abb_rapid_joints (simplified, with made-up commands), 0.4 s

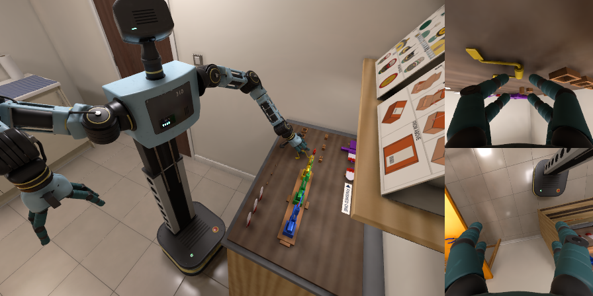R joints 64 134 -49 135 -62 92 98, 224 -430 1269, 0 0 -100, 0 100 0, 112, tips 19 -66 131, 19 66 131, -19 66 131, -19 -66 131. L joints 17 71 -59 76 9 -33 12, 455 611 906, 52 48 -70, -68 73 0, 31, tips 19 23 131, 19 -23 131, -19 -23 131, -19 23 131. Torso joints 885. Base. Camera 704 -376 1725, -51 55 -66, 76 65 -3
T_ROB_R: MoveAbsJ [64.4,134.3,-49.2,135.3,-62.2,92.1,97.9], v10, fine, tool0;
T_ROB_R: g_MoveTo 111.7;
T_ROB_R: Set_thumb [18.6,-65.9,131.1];
T_ROB_R: Set_index [18.6,65.7,131.2];
T_ROB_R: Set_middle [-18.6,65.7,131.2];
T_ROB_R: Set_ring [-18.6,-65.7,131.2];
T_ROB_L: MoveAbsJ [17.2,71.1,-58.5,75.8,8.5,-32.9,12.1], v10, fine, tool0;
T_ROB_L: g_MoveTo 30.5;
T_ROB_L: Set_thumb [18.6,23.3,130.8];
T_ROB_L: Set_index [18.6,-23.5,130.9];
T_ROB_L: Set_middle [-18.6,-22.8,130.8];
T_ROB_L: Set_ring [-18.6,22.8,130.7];
Set_torso [884.6];
Set_base [0.0,0.0,0.0];

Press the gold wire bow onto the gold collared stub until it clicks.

T_ROB_R: Set_thumb [18.6,-65.8,131.2];
T_ROB_L: MoveAbsJ [17.1,69.6,-58.5,73.9,7.5,-32.2,12.4], v20, fine, tool0;
T_ROB_L: g_MoveTo 27.0;
T_ROB_L: Set_thumb [18.6,17.7,130.8];
T_ROB_L: Set_index [18.6,-17.9,130.9];
T_ROB_L: Set_middle [-18.6,-17.4,130.8];
T_ROB_L: Set_ring [-18.6,17.3,130.6];
